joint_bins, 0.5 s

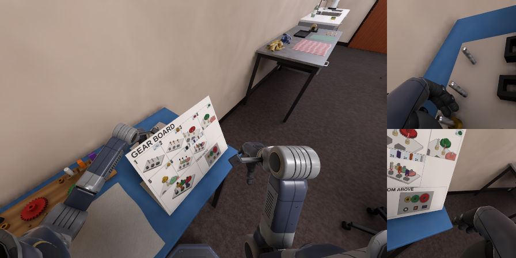R joints -9 17 6 135 -4 -115 0, 387 -182 1010, 0 0 -100, 100 0 0, 96, tips 15 -12 123, 21 106 124, 4 106 125, -13 107 122, -28 104 102. L joints 45 42 -64 82 17 -69 34, 592 260 869, 0 0 -100, -98 -21 0, 35, tips 15 -22 124, 24 -72 125, 6 -72 125, -10 -40 65, -22 -39 59. Torso joints 615. Base. Head 0 46. Camera 114 1 1477, 70 0 -72, 0 -100 0

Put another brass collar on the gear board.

128 128 128 128 128 128 128 255 128 128 128 128 128 128 128 128 128 128 128 128 128 128 128 127 139 137 142 137 106 126 91 128 128 128 128 128 128 128 128 128 128 128 128 128 128 129 128 128 128 128 128 128
